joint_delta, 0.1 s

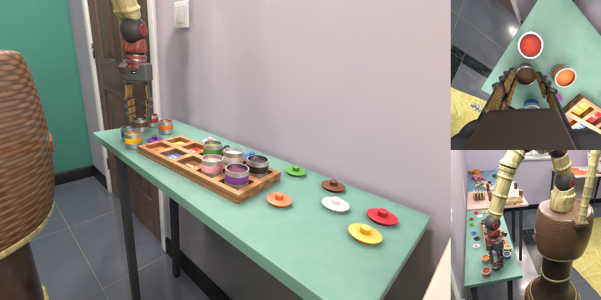R joints -29 26 42 90 0 22 -17, 482 252 53, -1 0 -100, 72 -69 0, 49. Torso joints 325. Camera 184 -646 275, 56 75 -35, 81 -59 4

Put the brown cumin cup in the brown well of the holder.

R501490498506500505499495
